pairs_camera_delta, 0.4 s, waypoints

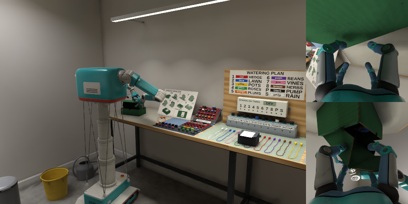R -163 11 2335, -44 29 85, -77 -61 -19, 68, tips 0 -41 123, 41 0 123, 0 41 123, -41 0 123. L -167 6 2494, 46 88 -9, -83 46 31, 68, tips 0 41 123, 40 0 123, 0 -40 123, -40 0 123. Base. Camera 1454, -2 -98 -20

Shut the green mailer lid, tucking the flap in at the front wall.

R: position x=+19 y=-6 z=-11 rotation rx=+0.0 ry=+0.0 rz=-0.1 grip=-4 thumb thumb_x=+0 thumb_y=+1 thumb_z=+0 index index_x=+0 index_y=+0 index_z=+0 middle middle_x=+0 middle_y=-4 middle_z=+0 ring ring_x=+0 ring_y=+0 ring_z=+0 | L: position x=-9 y=+12 z=+0 grip=-1 thumb thumb_x=+0 thumb_y=+0 thumb_z=+0 index index_x=+0 index_y=+0 index_z=+0 middle middle_x=+0 middle_y=+0 middle_z=+0 ring ring_x=+0 ring_y=+0 ring_z=+0
